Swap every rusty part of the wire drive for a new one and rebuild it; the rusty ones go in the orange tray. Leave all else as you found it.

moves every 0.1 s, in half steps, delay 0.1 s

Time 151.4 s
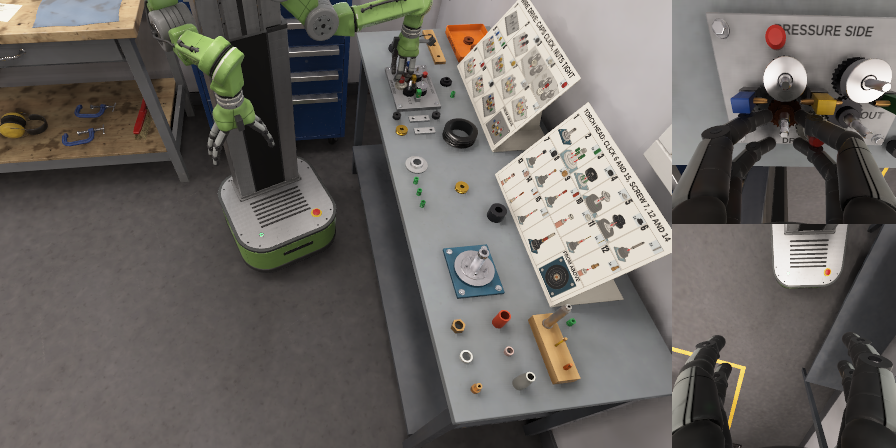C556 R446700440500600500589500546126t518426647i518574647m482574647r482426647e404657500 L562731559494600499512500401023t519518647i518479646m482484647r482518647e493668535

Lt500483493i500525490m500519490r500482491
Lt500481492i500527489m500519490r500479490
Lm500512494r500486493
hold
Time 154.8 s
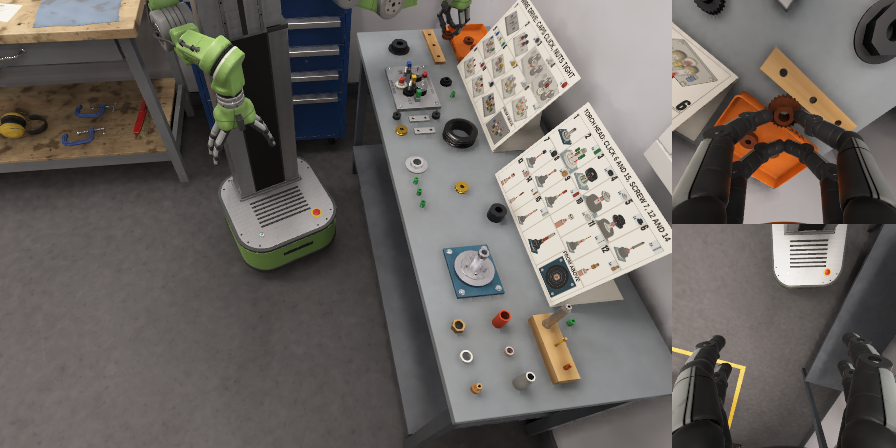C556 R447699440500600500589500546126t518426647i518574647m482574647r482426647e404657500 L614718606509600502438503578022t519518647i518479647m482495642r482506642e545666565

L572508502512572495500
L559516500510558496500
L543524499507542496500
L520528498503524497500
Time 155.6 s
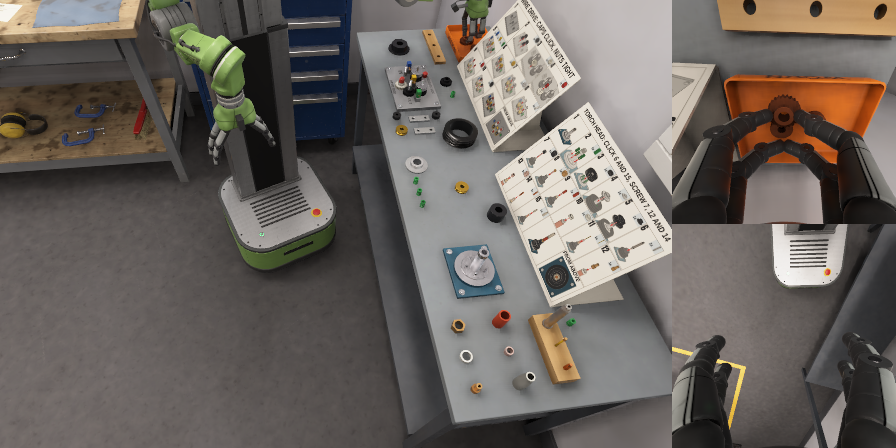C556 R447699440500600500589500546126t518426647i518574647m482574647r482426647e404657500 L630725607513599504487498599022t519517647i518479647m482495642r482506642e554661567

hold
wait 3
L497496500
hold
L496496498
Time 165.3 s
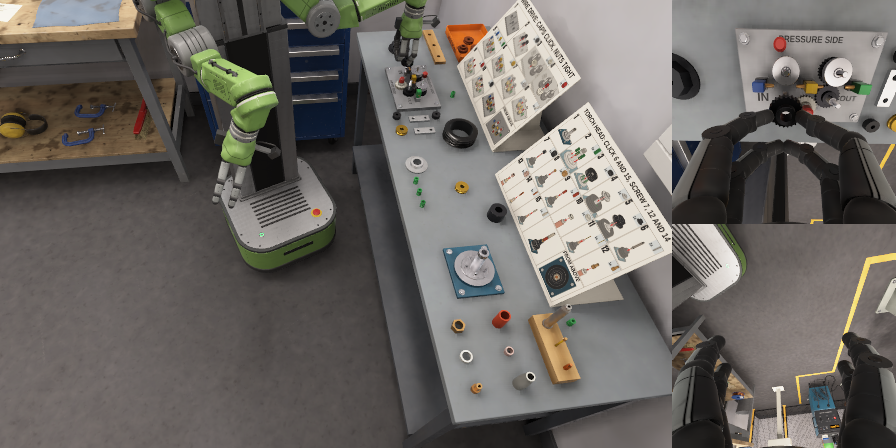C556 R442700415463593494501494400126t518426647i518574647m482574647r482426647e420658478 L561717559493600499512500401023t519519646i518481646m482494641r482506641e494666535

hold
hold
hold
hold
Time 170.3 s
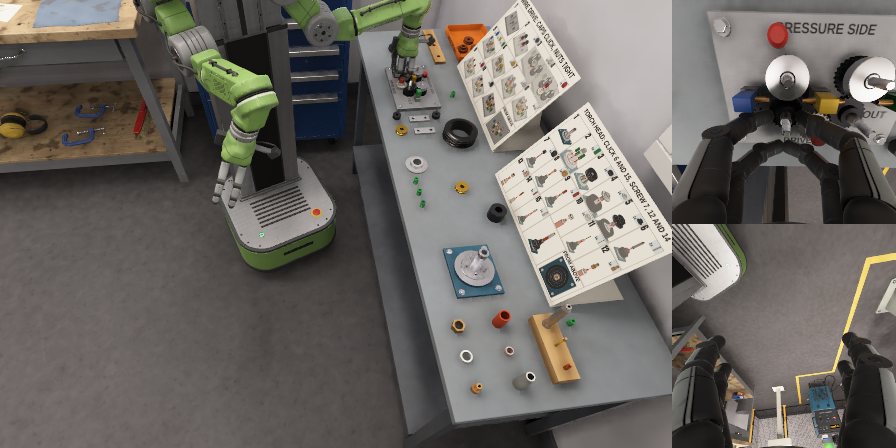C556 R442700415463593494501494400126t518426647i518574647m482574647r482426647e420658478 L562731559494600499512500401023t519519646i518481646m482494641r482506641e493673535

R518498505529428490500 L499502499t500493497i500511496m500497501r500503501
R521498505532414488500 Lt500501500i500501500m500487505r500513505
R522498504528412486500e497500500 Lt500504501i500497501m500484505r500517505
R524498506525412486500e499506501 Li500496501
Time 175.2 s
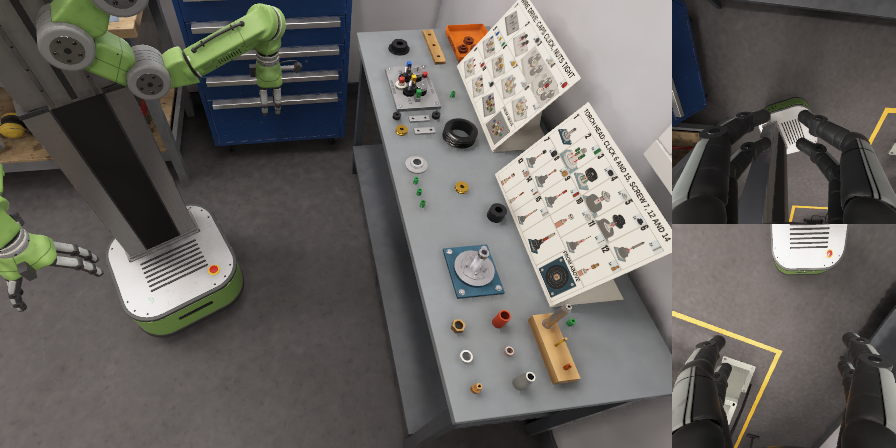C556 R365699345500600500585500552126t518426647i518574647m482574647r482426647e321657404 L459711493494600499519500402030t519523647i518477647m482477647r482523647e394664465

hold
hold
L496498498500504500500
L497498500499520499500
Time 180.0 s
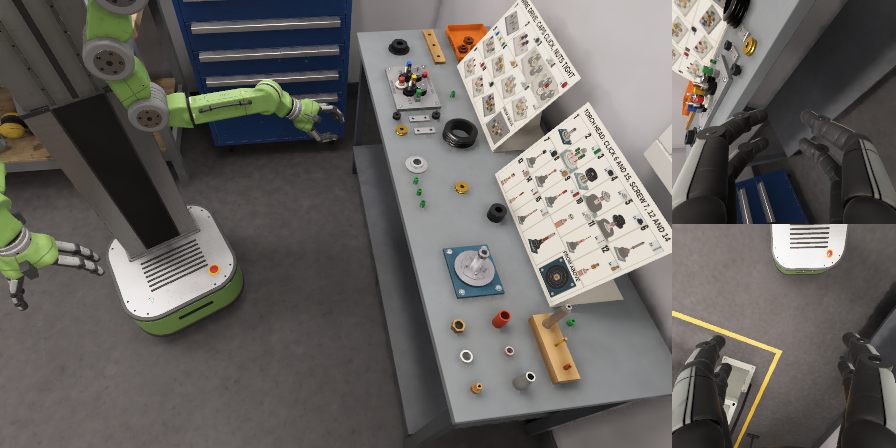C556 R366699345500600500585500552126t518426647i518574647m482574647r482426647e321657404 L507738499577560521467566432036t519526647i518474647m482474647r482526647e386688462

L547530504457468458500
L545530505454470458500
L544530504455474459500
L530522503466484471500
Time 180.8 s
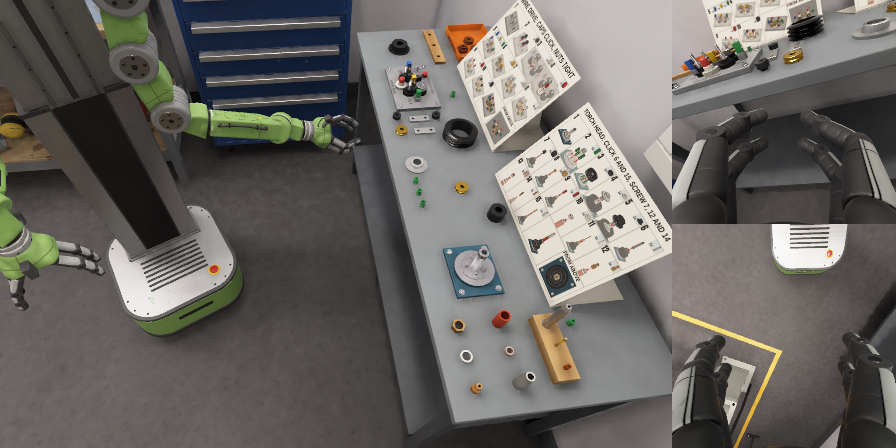C556 R366699345500600500585500552126t518426647i518574647m482574647r482426647e321657404 L522747500591533525515529406036t519526647i518474647m482474647r482526647e398694466

hold
L499500501500500500500
hold
hold
hold
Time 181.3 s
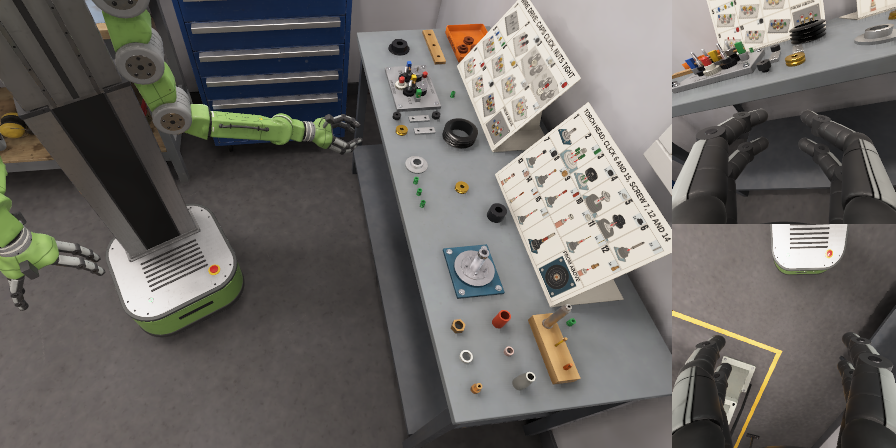C556 R366699345500600500585500552126t518426647i518574647m482574647r482426647e321657404 L522747500591532525516529405036t519526647i518474647m482474647r482526647e398694466

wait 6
L500502503499498499500
L505508506497496497500
L508512509496496496500
L509516510495494494500
L514518512492494494500
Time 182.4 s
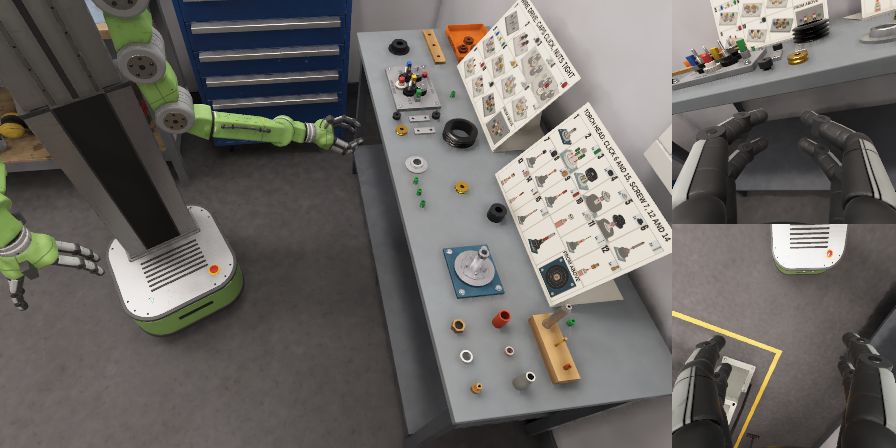C556 R366699345500600500585500552126t518426647i518574647m482574647r482426647e321657404 L524749501591531526518527405036t519526647i518474647m482474647r482526647e400694467

L514518512490494492500
L514516509489494491500
L511512503489494488500
L508508500489496488500
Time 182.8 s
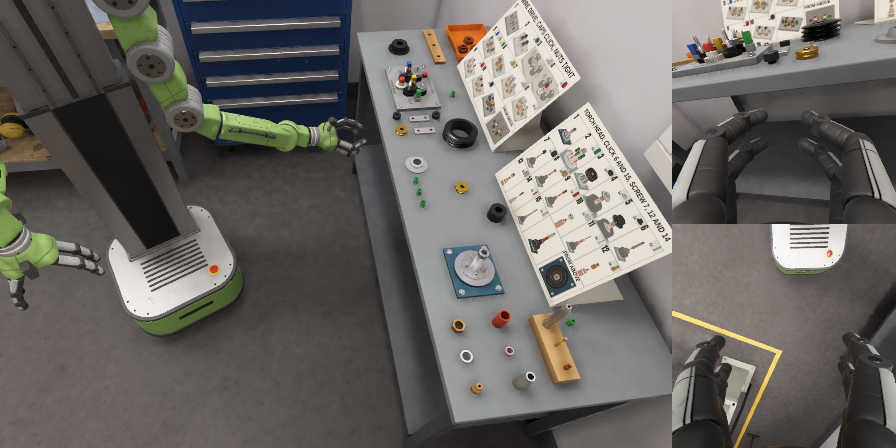C556 R366699345500600500585500552126t518426647i518574647m482574647r482426647e321657404 L527753503592528528524519405036t519526647i518474647m482474647r482526647e406694469

L506504497488498489500
L506500495486500491500
L503498492486502491500
L502494490489502491500
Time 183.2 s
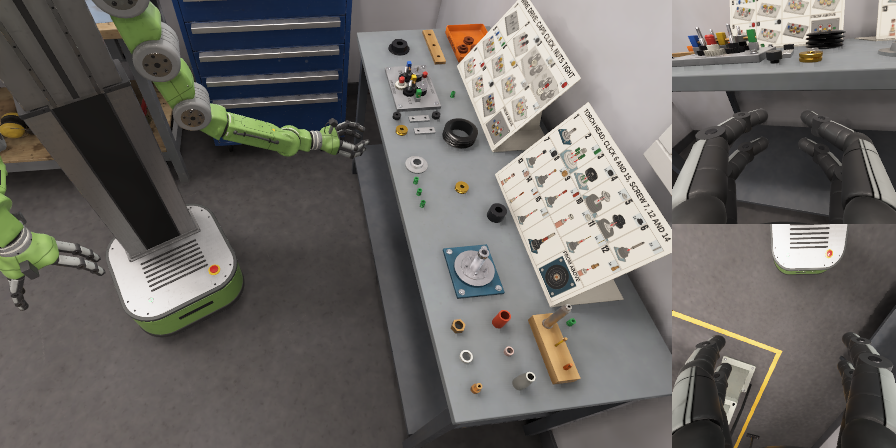C556 R366699345500600500585500552126t518426647i518574647m482574647r482426647e321657404 L529754503593523528527509404036t519526647i518474647m482474647r482526647e411693470

L498496491490502492500
L498496491493502495500
hold
L499496499
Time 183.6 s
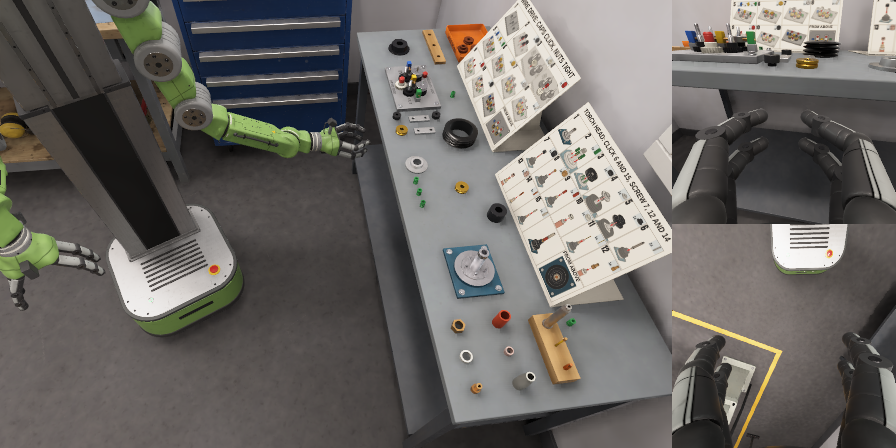C556 R366699345500600500585500552126t518426647i518574647m482574647r482426647e321657404 L529753501595520525525501403036t519526647i518474647m482474647r482526647e411693470

hold
hold
hold
L497500500
R497506500e501512499 L497504500e500506500
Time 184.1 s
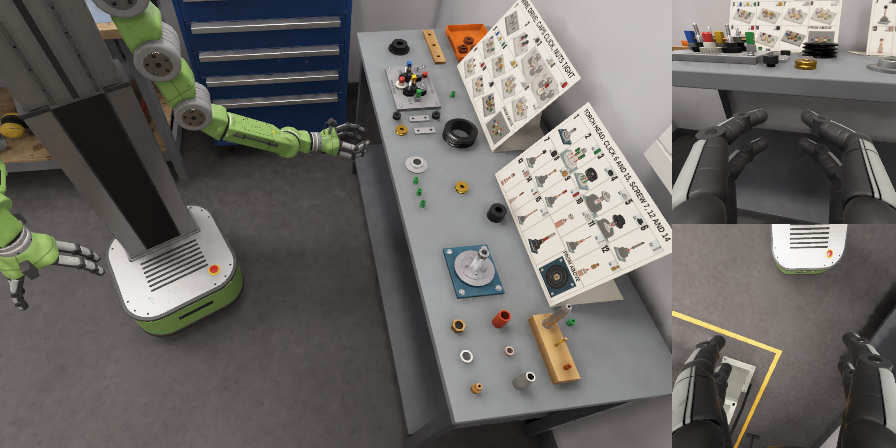C556 R366699345500600500585500552126t518426647i518574647m482574647r482426647e321657404 L529753500595520525525500403036t519526647i518474647m482474647r482526647e411693470

R497514500e501520499 L499512501e500514500
R499520501e500524500 L499518501e500522500
R499526501e500526500 L499524501e500528500
R499532501e500532500 L499530501e500534500
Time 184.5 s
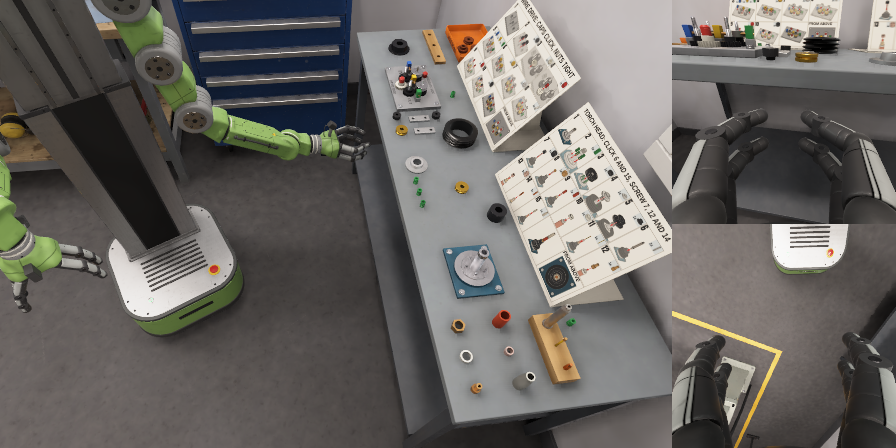C556 R366703345500600500585500552126t518426647i518574647m482574647r482426647e321661404 L529756500595520525525500403036t519526647i518474647m482474647r482526647e411696470

R496538501e500538500 L497538500e500540500
R496544501e500544500 L497544500e503542500
R499548501e500548500 L499548501e507542502
R499552501e500550500 L499550501e511542503
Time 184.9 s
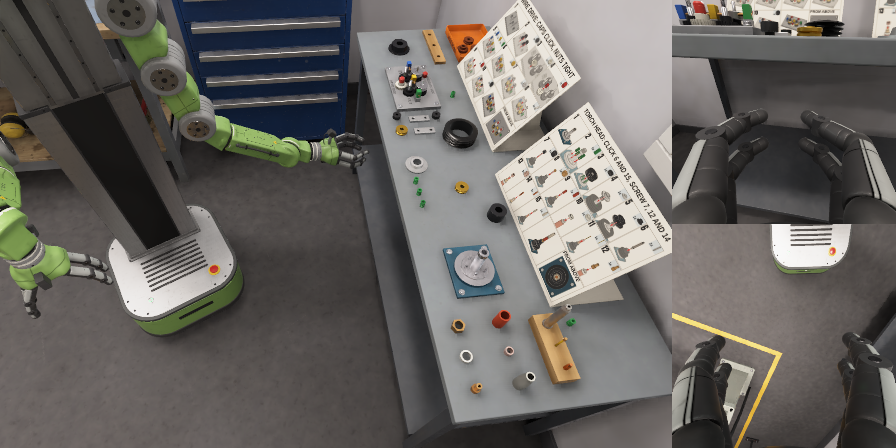C556 R366712345500600500585500552126t518426647i518574647m482574647r482426647e321669404 L529765500595519525525500403036t519526647i518474647m482474647r482526647e411704470

R499546501e500544500 L499544501e504540502
R497540500e500540500 L500538500e500542500
R497540500e500542500 L497540500e500542500
R496540501e500542500 L497538500e500542500
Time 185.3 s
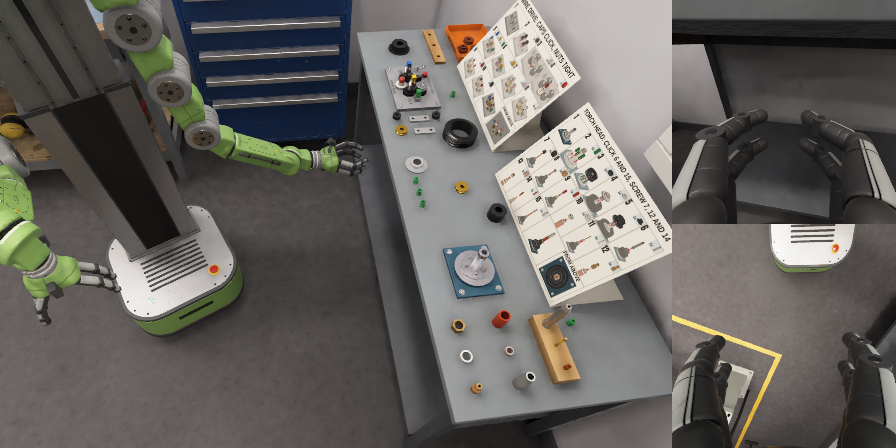C556 R366722345500600500585500552126t518426647i518574647m482574647r482426647e321678404 L529775500595520525525500403036t519526647i518474647m482474647r482526647e413712470

R499540501e500540500 L499538501e501540501
R499538501e500538500 L499538501e500540500
R499540501e500540500 L499540501e501542501
R497540500e500542500 L499538501e500542500
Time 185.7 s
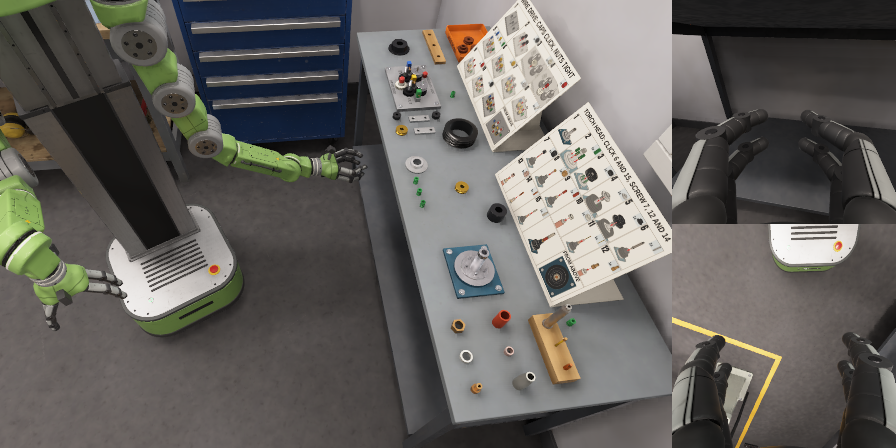C556 R366730345500600500585500552126t518426647i518574647m482574647r482426647e321687404 L529784500595520525525500403036t519526647i518474647m482474647r482526647e413721470

R497540500e500542500 L499536501e499542499
R497536500e500538500 L497536500e497542500
R499540501e500542500 L499540499e503542500
R499542501e500542500 L500540500e503542500
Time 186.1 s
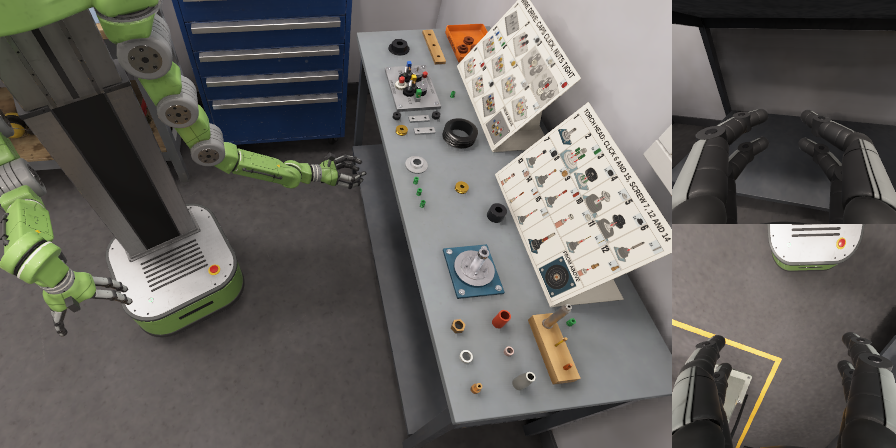C556 R366739345500600500585500552126t518426647i518574647m482574647r482426647e321696404 L529793500595520525525500403036t519526647i518474647m482474647r482526647e412730470

R499542501e500542500 L499540501499500499500e501542501
R497540500e500540500 L497540500e500542500
R497540500e500540500 L497538500e500542500
R497540500e500540500 L499538501e500542500
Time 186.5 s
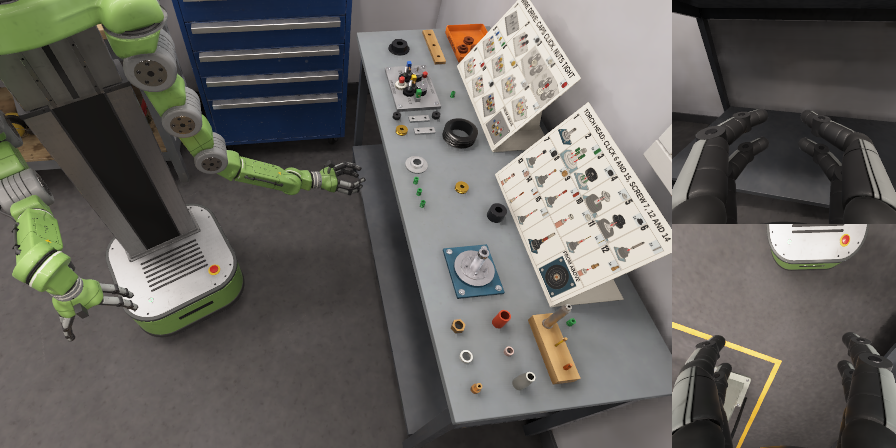C556 R366748345500600500585500552126t518426647i518574647m482574647r482426647e321705404 L529802500595519525525500403036t519526647i518474647m482474647r482526647e413739470

R499538501e500542500 L499538501e500542500
R499538501e500542500 L500538500e500542500
R499542501e500542500 L500542500e503542500
R499544501e500542500 L499542501e500542500
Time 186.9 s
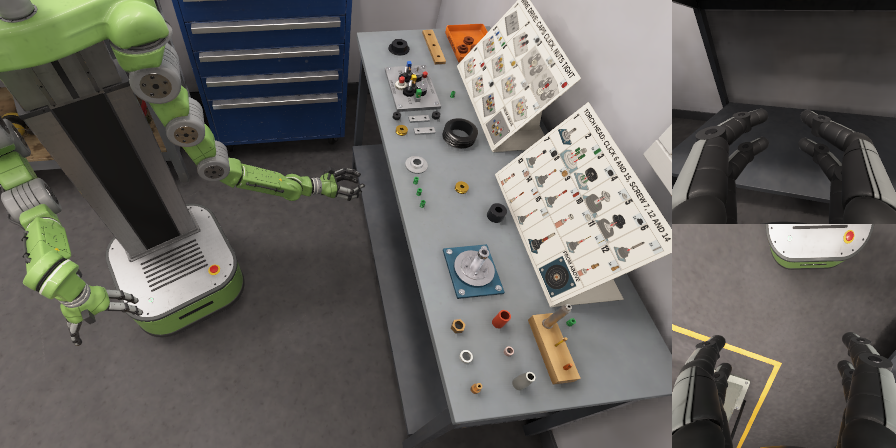C556 R366756345500600500585500552126t518426647i518574647m482574647r482426647e321714404 L529810500595519525525500403036t519526647i518474647m482474647r482526647e413747470

R499540501e500542500 L497540500e497544500
R497540500e500542500 L497540500e499542499
R497540500e500542500 L500538500e500542500
R497542500e500542500 L500540500e500542500
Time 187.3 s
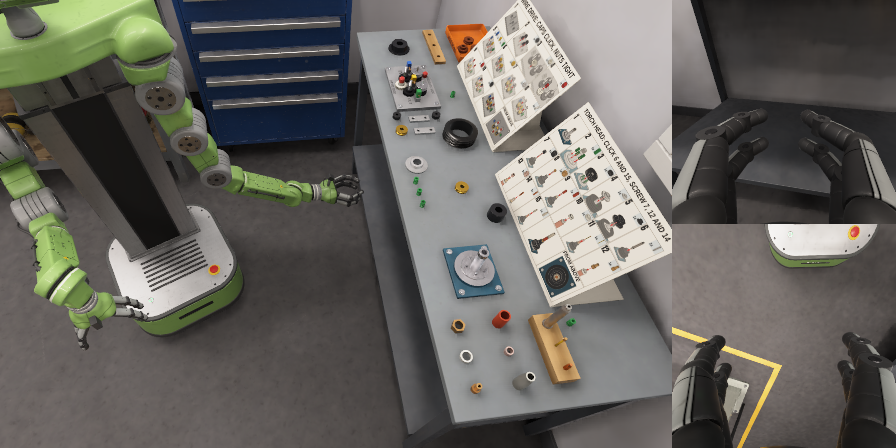C556 R366766345500600500585500552126t518426647i518574647m482574647r482426647e321723404 L529819500595519525525500403036t519526647i518474647m482474647r482526647e412756470

R499542501e500542500 L499542501e500544500
R499544501e500544500 L499542501e500544500
R499542501e500544500 L499540501e500544500
R497542500e500544500 L499542499e500542500
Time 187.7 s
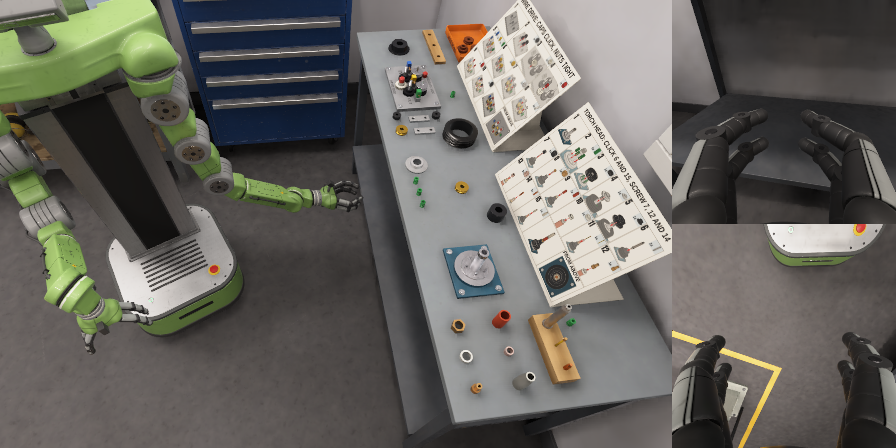C556 R366775345500600500585500552126t518426647i518574647m482574647r482426647e321732404 L529828500595519525525500403036t519526647i518474647m482474647r482526647e413766470

R497542500e500542500 L499540499e500542500
R500540500e500540500 L500540500e500542500
R500542500e500542500 L499542501e500542500
R499542501e500542500 L499540501e497544500
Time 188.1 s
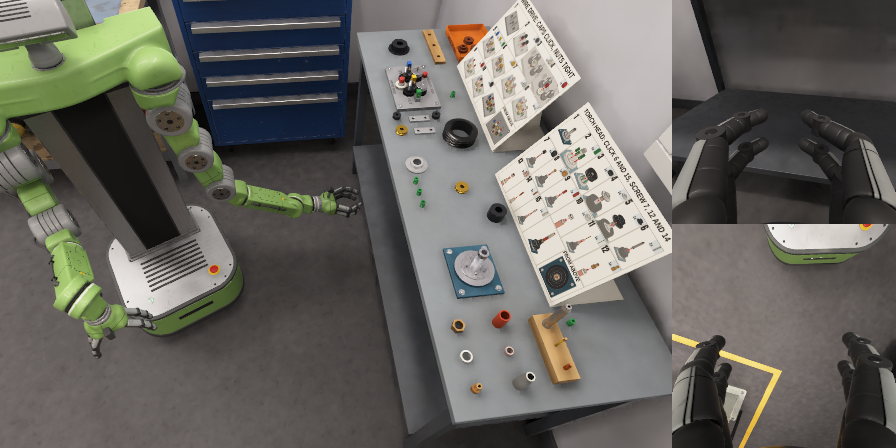C556 R366784345500600500585500552126t518426647i518574647m482574647r482426647e321741404 L529838500595519525525500403036t519526647i518474647m482474647r482526647e413775470

R499540501e500544500 L499540501e497544500
R499542501e500544500 L499540501e500544500
R497540500e500542500 L500538500e499542499
R497536500e500538500 L500534500e493544498
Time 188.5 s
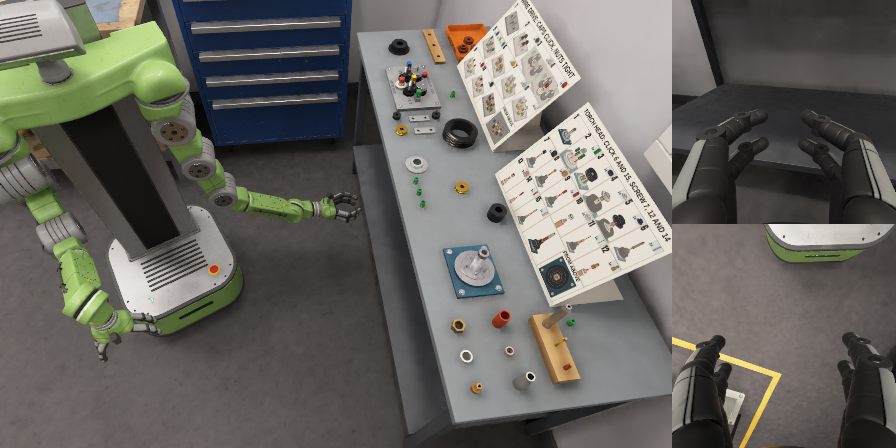C556 R366793345500600500585500552126t518426647i518574647m482574647r482426647e321750404 L529847500595519525525500403036t519526647i518474647m482474647r482526647e412784470

R499528501e501532499 L500528500e490542498
R500522500e501524499 L499520501e493530498
R500514500e500516500 L497514500e497518500
R499508501 Le500508500
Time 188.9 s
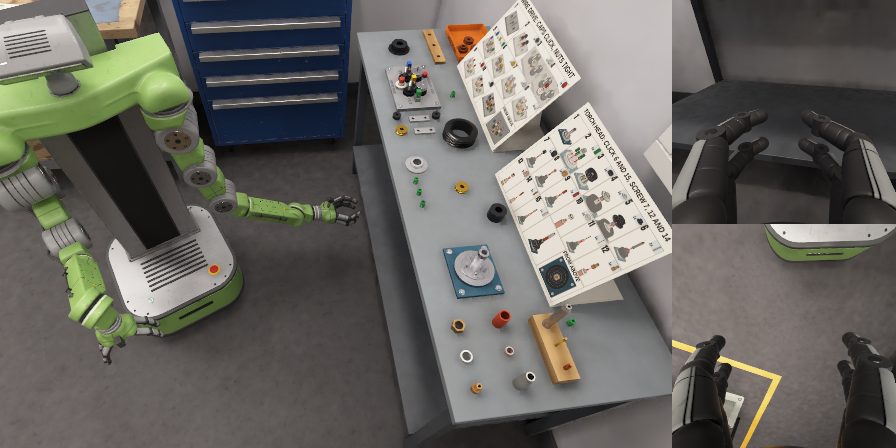C556 R366799345500600500585500552126t518426647i518574647m482574647r482426647e321757404 L529852500595519525525500403036t519526647i518474647m482474647r482526647e411792470

hold
L500500500
R499500499
hold
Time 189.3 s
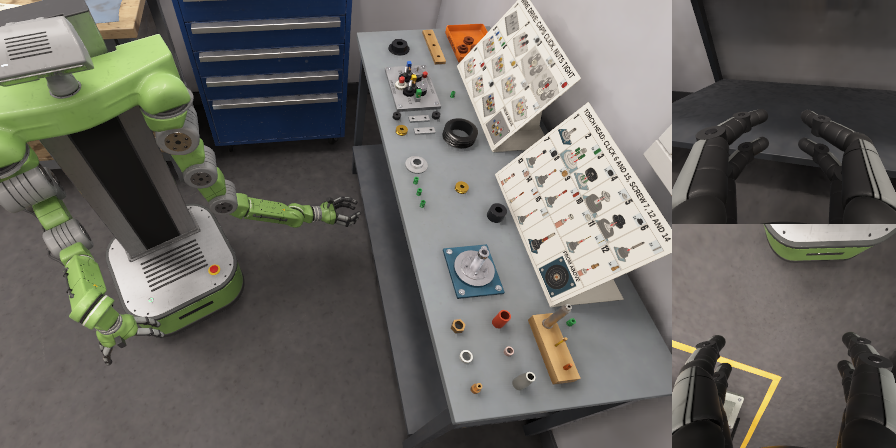C556 R366799345500600500585500552126t518426647i518574647m482574647r482426647e321758404 L529853500595519525525500403036t519526647i518474647m482474647r482526647e411793470

hold
hold
R499500501
Le504496499
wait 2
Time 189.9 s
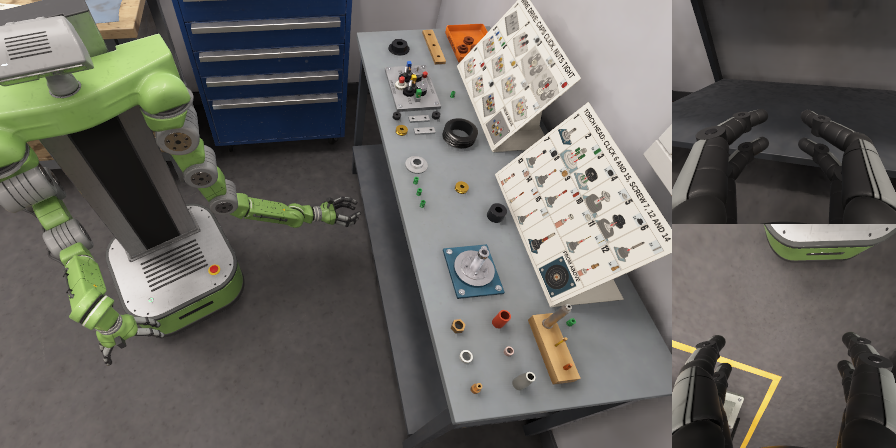C556 R366799345500600500585500552126t518426647i518574647m482574647r482426647e321758404 L529853500595519525525500403036t519526647i518474647m482474647r482526647e411793470

hold
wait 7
L512496505500500503500
L526496509500500506500
L531494507498500507500
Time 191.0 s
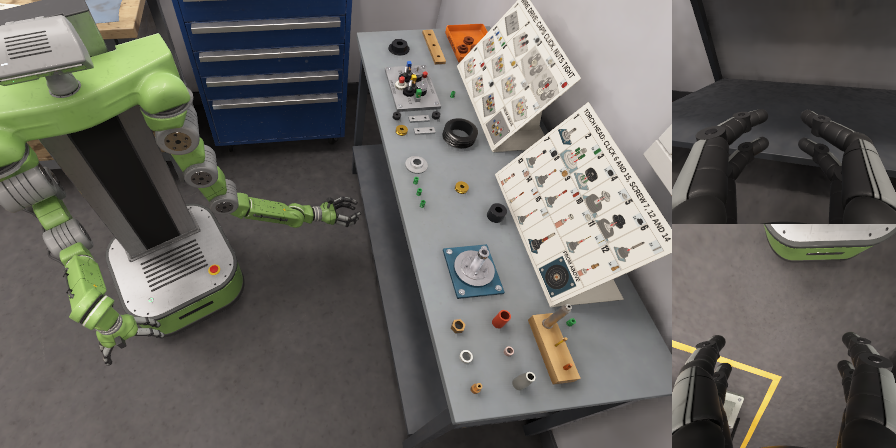C556 R366799345500600500585500552126t518426647i518574647m482574647r482426647e321758404 L530853500595520525525500403036t519526647i518474647m482474647r482526647e412793470

L524496506498500507500
hold
L504496502
hold
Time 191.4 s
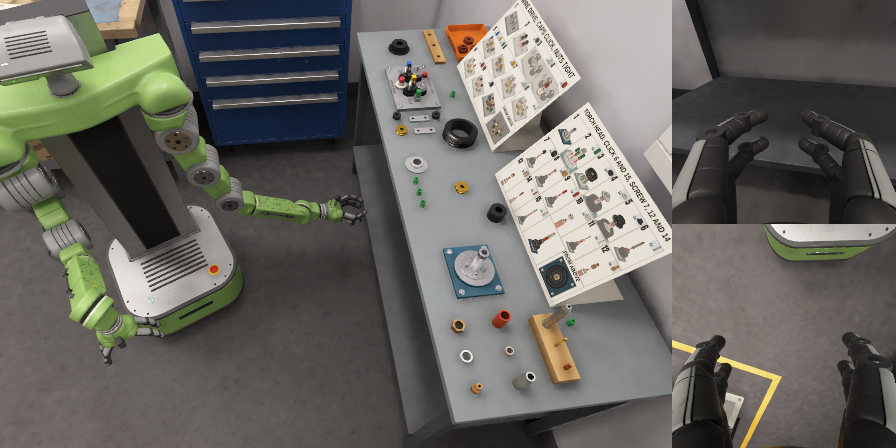C556 R366799345500600500585500552126t518426647i518574647m482574647r482426647e321758404 L535852502594524525525500403036t519526647i518474647m482474647r482526647e416792471

hold
hold
R499504501 L499502501
R499512501e500512500 L499510501e500512500
R499520499e500522500 L499520501e497524500
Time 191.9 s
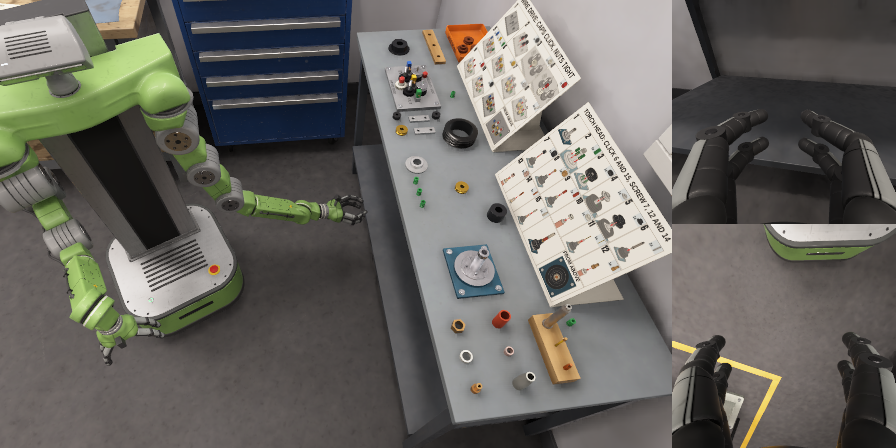C556 R366800345500600500585500552126t518426647i518574647m482574647r482426647e321758404 L535853502594524525525500403036t519526647i518474647m482474647r482526647e417792471

R499528499e500530500 L499528499e497532500
R499534501e500536500 L500534500e500536500
R499542501e500542500 L500542500e503542500
R499550501e500548500 L499548501e504544502
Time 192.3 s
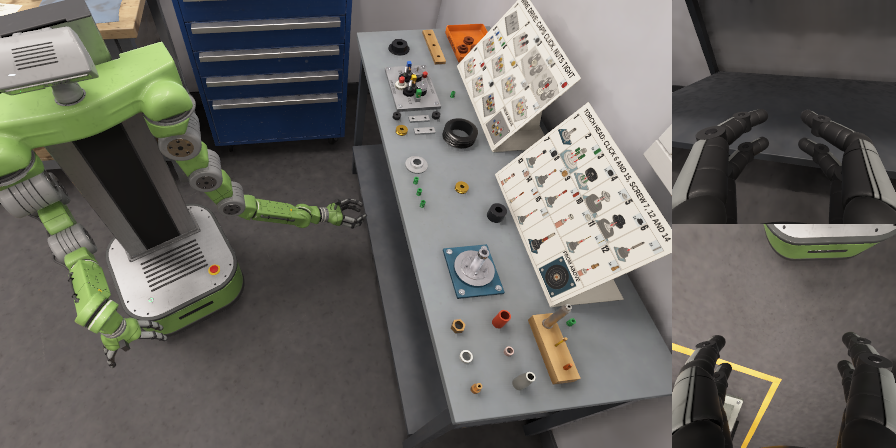C556 R366808345500600500585500552126t518426647i518574647m482574647r482426647e321766404 L535861502594524525525500403036t519526647i518474647m482474647r482526647e417800471

R499552499e500550500 L499552501e508542503
R497550500e500548500 L500548500e507542502
R499544501e500544500 L500542500e500542500
R499542501e500544500 L499540499e497544500
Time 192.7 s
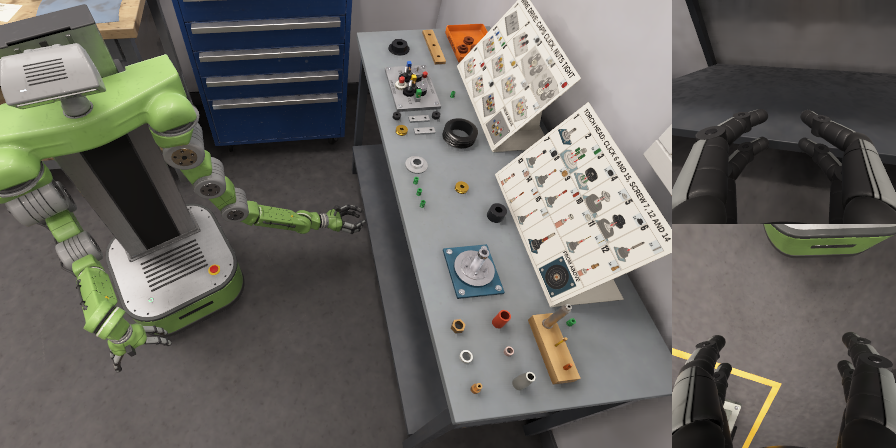C556 R366818345500600500585500552126t518426647i518574647m482574647r482426647e321774404 L535871502594524525525500403036t519526647i518474647m482474647r482526647e418807472

R499542501e500542500 L497540500e499544499
R499544501e500544500 L500542500e501542501
R500540500e500542500 L500540500e500542500
R500540500e500542500 L500540500e500542500
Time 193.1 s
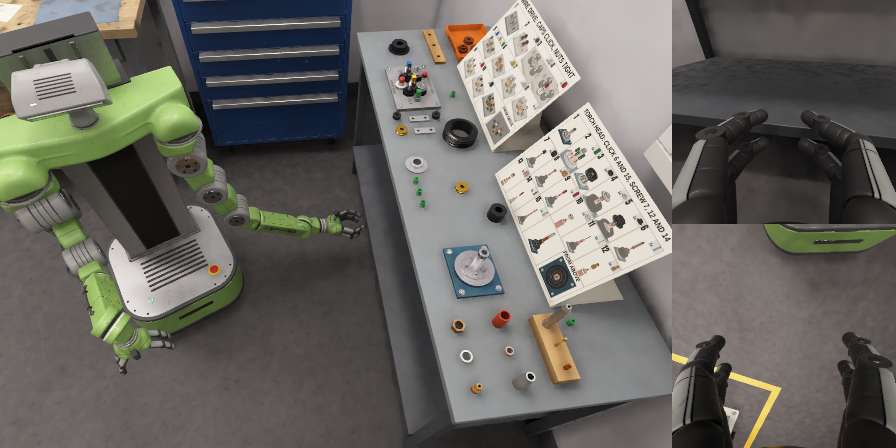C556 R366827345500600500585500552126t518426647i518574647m482574647r482426647e321784404 L535880502594524525525500403036t519526647i518474647m482474647r482526647e418816471

R499540501e500542500 L499540501e497542500
R499544501e500544500 L499542501e500544500
R499542499e500542500 L500540500e497544500
R499542499e500544500 L500542500e500544500
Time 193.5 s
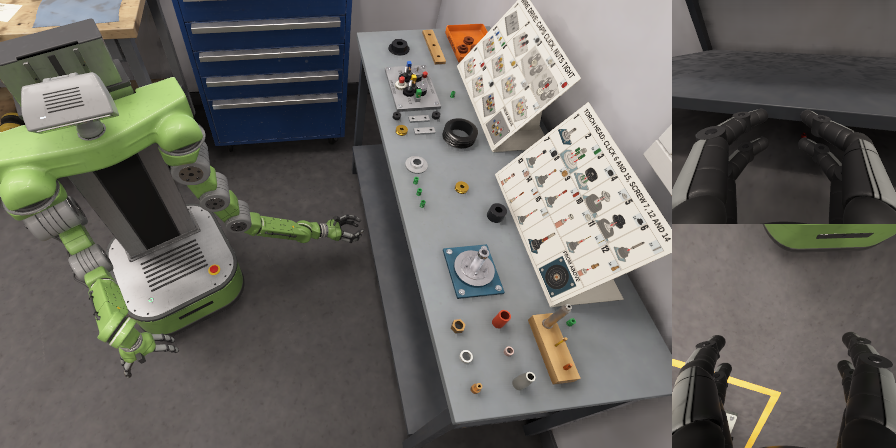C556 R366836345500600500585500552126t518426647i518574647m482574647r482426647e321793404 L535889502594524525525500403036t519526647i518474647m482474647r482526647e418825471

R499544501e500546500 L500542500e501542501
R499544501e500544500 L500542500e500542500
R500542500e500542500 L500540500e500544500
R500542500e500544500 L500542500e500544500
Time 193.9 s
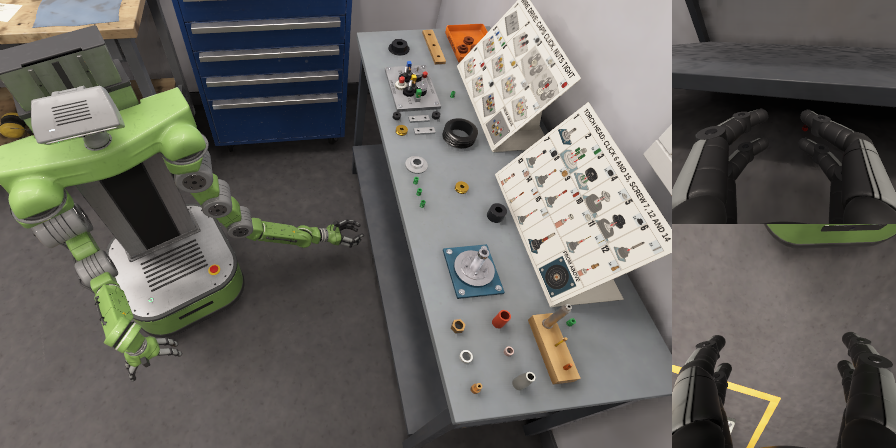C556 R366845345500600500585500552126t518426647i518574647m482574647r482426647e321802404 L535899502594524525525500403036t519526647i518474647m482474647r482526647e418834472

R499544501e500544500 L499542501e500544500
R499542501e500544500 L499542501e500544500
R497540500e500542500 L499540499e497544500
R499542499e500544500 L499540499e499544499
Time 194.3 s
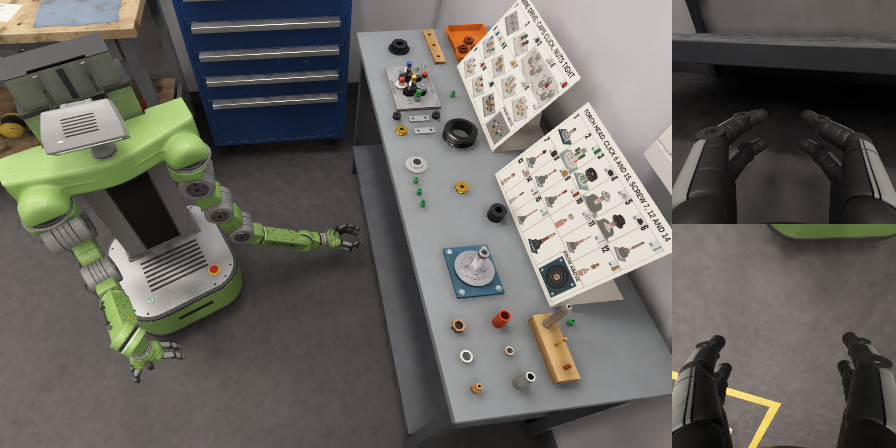C556 R366855345500600500585500552126t518426647i518574647m482574647r482426647e321811404 L535908502594524525525500403036t519526647i518474647m482474647r482526647e418844472

R500540500e500542500 L500538500e497542500
R500542500e500542500 L500540500e501542501
R499540501e500540500 L500538500e500542500
R499542501e500542500 L500540500e500542500
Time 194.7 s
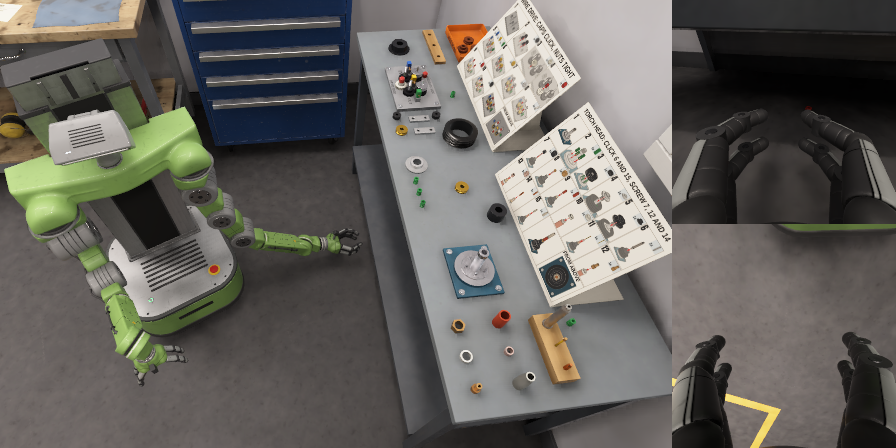C556 R366865345500600500585500552126t518426647i518574647m482574647r482426647e321823404 L535918502594524525525500403036t519526647i518474647m482474647r482526647e418855471

R500540500e500542500 L500538500e500542500
R500536500e500538500 L500536500e496542498
R500528500e500532500 L500528500e489544497
R499522501e500526500 L500520500e490534498
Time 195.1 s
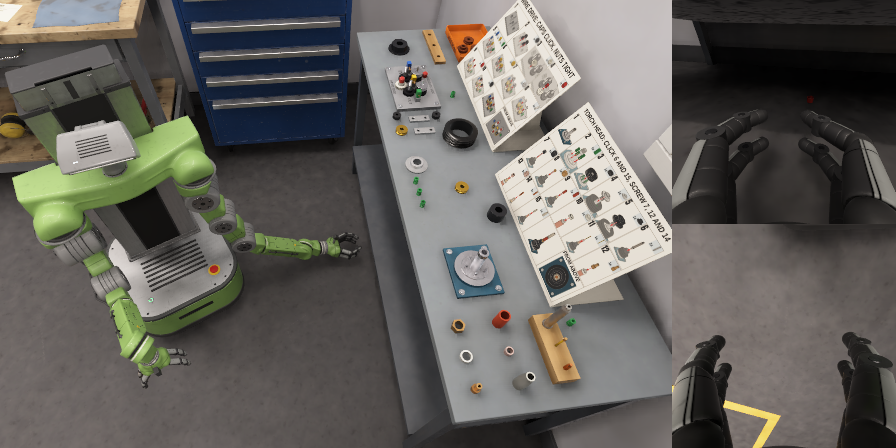C556 R366872345500600500585500552126t518426647i518574647m482574647r482426647e321829404 L535925502594524525525500403036t519526647i518474647m482474647r482526647e418862471

R497512500 L500510500e496518498
R499504499
hold
hold
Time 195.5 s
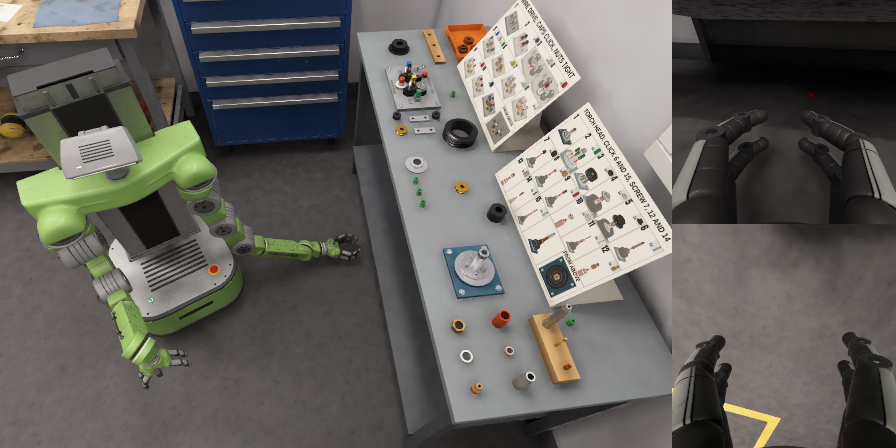C556 R366874345500600500585500552126t518426647i518574647m482574647r482426647e321833404 L535927502594524525525500403036t519526647i518474647m482474647r482526647e416867471

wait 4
Le503496500
Le501498501
Le500500500
Le497502500
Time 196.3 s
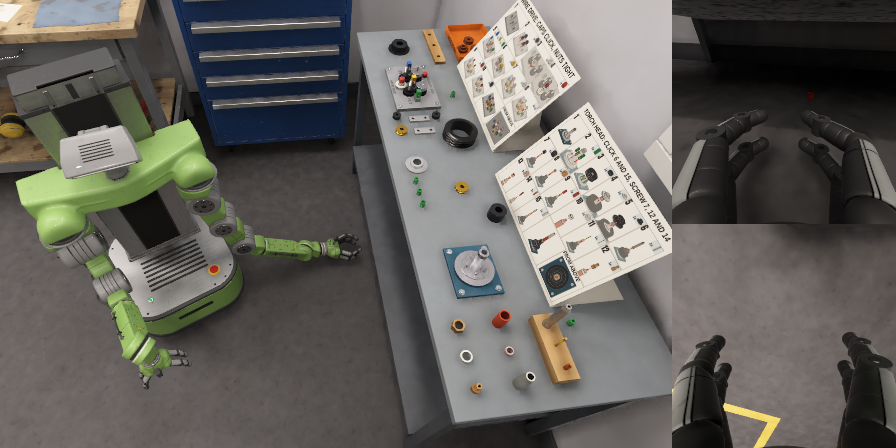C556 R366874345500600500585500552126t518426647i518574647m482574647r482426647e321832404 L535927502594524525525500403036t519526647i518474647m482474647r482526647e417866471

Le500500500
Le500500500
Le500500500
Le500500500
Le500500500
Le500500500 B501502500
